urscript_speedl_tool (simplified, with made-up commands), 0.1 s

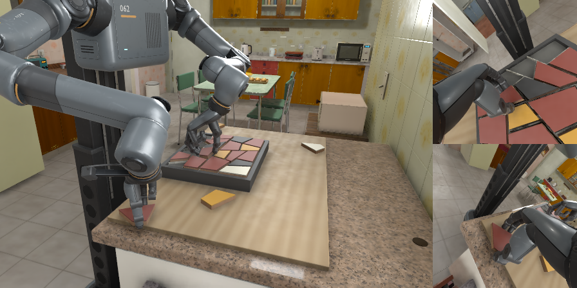R -164 385 576, -1 100 1, -23 -1 97, 59, tips 17 8 124, 27 84 124, 6 85 125, -13 40 67. L -26 347 851, 13 99 0, 97 -13 -21, 35, tips 17 -20 124, 26 -71 125, 6 -70 125, -14 -42 56. Base. Camera 414, 1 36 93, 100 -2 0

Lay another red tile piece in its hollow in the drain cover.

right: speedl(in_tool([0.000, 0.000, 0.000, 0.00, 0.00, 0.00]), a=5)
right: rq_move(119)
right: set_thumb([0.000, 0.000, 0.000])
right: set_index([0.000, 0.000, 0.000])
right: set_middle([0.000, -0.017, 0.000])
right: set_ring([0.000, 0.000, 0.000])
left: speedl(in_tool([0.000, 0.000, 0.000, 0.00, 0.00, 0.00]), a=5)
left: rq_move(156)
left: set_thumb([0.002, 0.022, 0.003])
left: set_index([0.001, -0.019, 0.003])
left: set_middle([0.000, -0.016, 0.004])
left: set_ring([0.000, 0.000, 0.000])
set_base([0.000, 0.000, 0.00])
